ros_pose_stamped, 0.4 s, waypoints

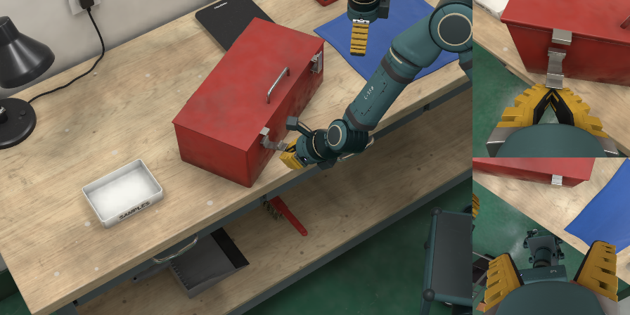R 477 -153 263, 0 0 -100, 0 -100 0, 87. L 601 83 94, 68 -20 -71, -29 -96 0, 0. Camera 362 1197 1506, 20 -60 -78, -97 -23 -7
right_pose: {position: {x: 0.4770, y: -0.1532, z: 0.2630}, orientation: {x: 1.000, y: 0.000, z: 0.000, w: 0.000}}
right_gripper: {position: 0.0870}
left_pose: {position: {x: 0.6011, y: 0.0834, z: 0.0939}, orientation: {x: 0.914, y: -0.136, z: 0.379, w: 0.056}}
left_gripper: {position: 0.0000}

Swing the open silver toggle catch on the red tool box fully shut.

right_pose: {position: {x: 0.4765, y: -0.1529, z: 0.2632}, orientation: {x: 1.000, y: 0.000, z: 0.000, w: 0.000}}
left_pose: {position: {x: 0.6130, y: 0.0794, z: 0.1339}, orientation: {x: 0.914, y: -0.137, z: 0.379, w: 0.055}}
